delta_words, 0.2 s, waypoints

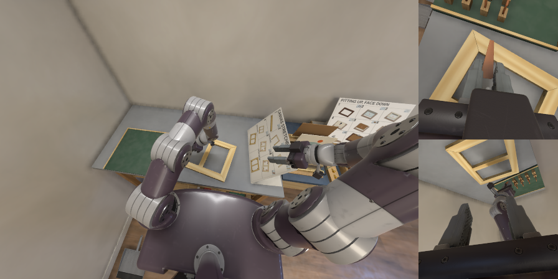R 271 517 275, -58 72 39, -57 -1 -82, 52. L -131 763 440, -64 77 2, 2 -1 100, 19. Base. Camera 883, 0 83 56, 100 0 0

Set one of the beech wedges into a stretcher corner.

R away 1 tipaway 0 L right 6 down 45 near 4 tipnear 1 ccw 8 tipright 1 close 19 B500500500
